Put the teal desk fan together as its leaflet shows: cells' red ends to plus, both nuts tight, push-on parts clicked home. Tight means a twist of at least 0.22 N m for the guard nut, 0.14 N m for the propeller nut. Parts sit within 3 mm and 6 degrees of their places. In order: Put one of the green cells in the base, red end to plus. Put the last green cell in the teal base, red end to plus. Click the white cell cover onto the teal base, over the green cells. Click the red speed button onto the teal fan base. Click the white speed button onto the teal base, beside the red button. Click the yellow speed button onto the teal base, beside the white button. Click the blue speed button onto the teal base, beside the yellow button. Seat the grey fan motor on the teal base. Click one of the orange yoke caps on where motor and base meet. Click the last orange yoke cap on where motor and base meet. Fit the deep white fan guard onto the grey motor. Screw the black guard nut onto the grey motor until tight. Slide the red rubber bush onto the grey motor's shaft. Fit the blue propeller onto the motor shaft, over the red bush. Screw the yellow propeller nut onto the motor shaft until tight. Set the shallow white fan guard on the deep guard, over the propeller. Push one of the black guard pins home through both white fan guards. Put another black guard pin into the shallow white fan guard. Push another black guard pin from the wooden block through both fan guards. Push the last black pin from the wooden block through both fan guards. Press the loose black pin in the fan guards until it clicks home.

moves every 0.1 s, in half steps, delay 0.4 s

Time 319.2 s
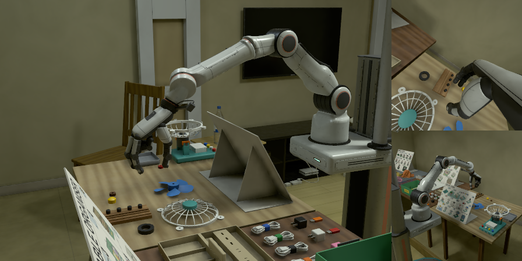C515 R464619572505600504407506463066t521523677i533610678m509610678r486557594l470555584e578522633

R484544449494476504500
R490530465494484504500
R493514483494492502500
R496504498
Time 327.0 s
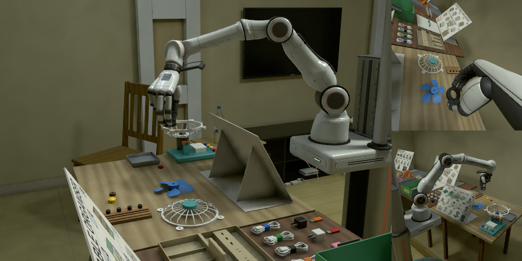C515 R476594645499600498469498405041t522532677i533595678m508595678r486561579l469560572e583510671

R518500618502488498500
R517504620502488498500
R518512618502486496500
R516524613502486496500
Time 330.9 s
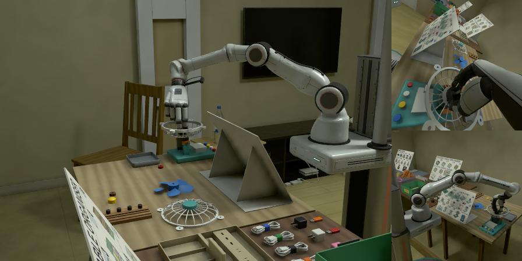C515 R485620713500600499497499400042t521532677i534595678m509595678r486561579l469560572e571535700

R502508498
R504504498
R504502498
Rt501513498i499496499m499490497
Rt501515497i499495498m499490496
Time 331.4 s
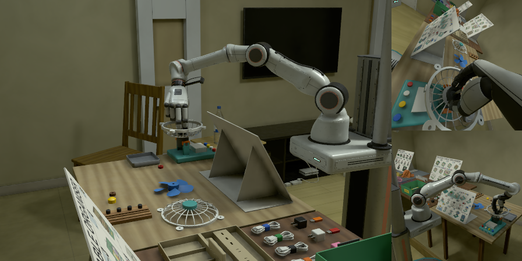C515 R484621713500600499497499400042t521532677i534595678m509595678r486561579l469560572e571536700

Rt502517497m500489496
hold
R502500500t502516497
R502498500
hold
R504498498
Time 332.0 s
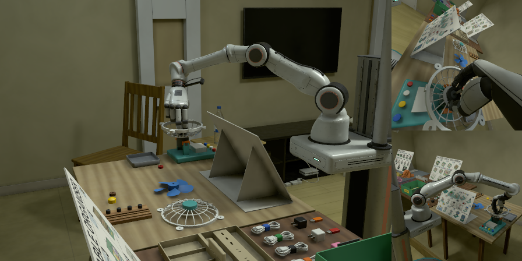C515 R484622713500600499497499400041t521532677i534594677m509595678r486561579l469560572e571536700

Rt500512498i499497500m499492497
hold
R504498498500504500500t500514497i499496499m499491496
R502498498500516500500t501515497m500490496
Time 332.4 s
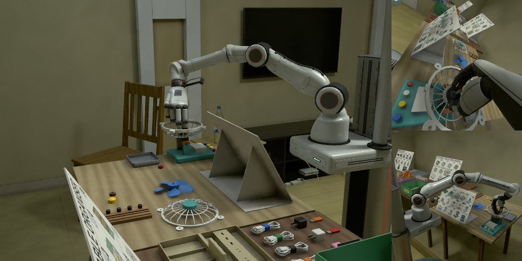C515 R484621713500600499497499400041t522532677i534595677m510595678r486561579l469560572e571536700

R502498498500530500500t501513498m500491497
R502498500498548502500i499497500
R504498500498564502500t501514497i499496499
R504498498500570502500t501516497i499495499m500490497
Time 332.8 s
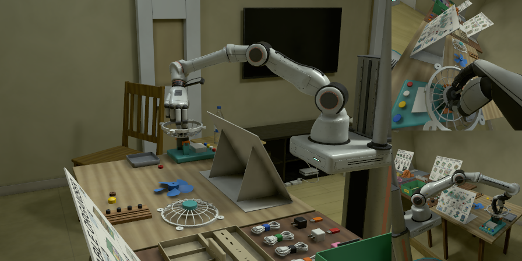C515 R484621713500600499494499400042t521532677i533595678m509595678r486561579l469560572e571535700

R504500498502570504500m500489496
R504498498502570504500
R504498498500572504500
R504498498500572504500
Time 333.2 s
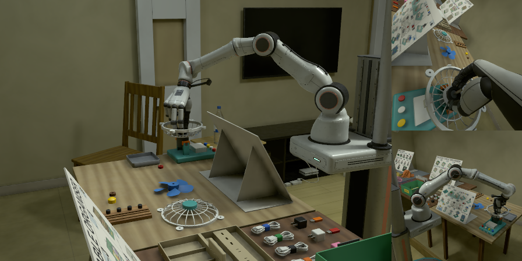C515 R484621713501600499450499413042t521532677i533595678m509595678r486561579l469560572e580521698

R504498498502570502500
R504498498502568502500
R504498498502566502500
R506498498502556502500
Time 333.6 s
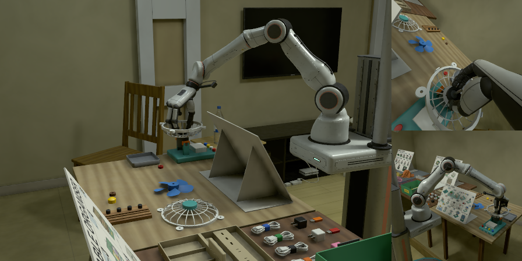C515 R484621713500600498416499445041t521532677i533595678m509595678r486561579l469560572e589511693

R506498496502544502500
R504498496502534500500
R504498496502532500500
R504500496502528500500
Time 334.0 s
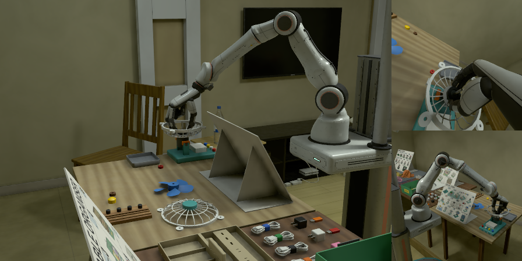C515 R484621713499600499400499492041t521533677i533595678m509596678r486561579l469560572e596503685

R504498496502526500500
R504498496502524500500
R504498496502522500500
R504498496502522498500
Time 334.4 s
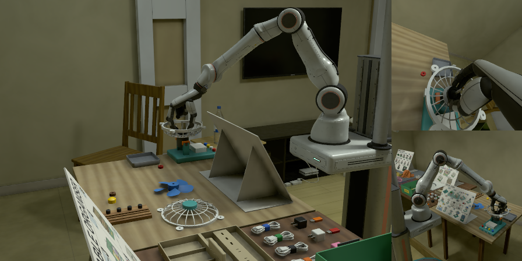C515 R484622714498600499402499521041t521533677i533596678m509596678r486561579l469560572e599500680

R504498496500522498500
R504498498500524500500
R504498496502528500500
R504498496502532500500
